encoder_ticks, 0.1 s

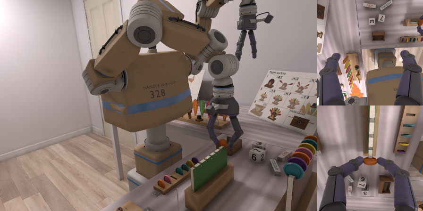R joints 127 0 -124 86 -58 36 -3, 419 -96 138, 0 0 -100, -100 0 0, 27, tips 0 -22 146, 0 22 147. L joints 161 -4 -142 72 -79 80 -133, 371 173 384, 0 0 -100, 0 -100 0, 126, tips 0 75 146, 0 -74 147. Torso joints 436. Base. Camera 718 -642 424, -71 66 -25, 70 71 -8
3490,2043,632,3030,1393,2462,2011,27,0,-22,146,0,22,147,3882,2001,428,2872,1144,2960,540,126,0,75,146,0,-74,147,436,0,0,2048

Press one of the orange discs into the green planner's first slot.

3489,2044,632,3030,1394,2461,2011,12,0,-20,145,0,18,147,3882,2001,429,2872,1143,2960,540,126,0,75,146,0,-74,147,436,0,0,2048
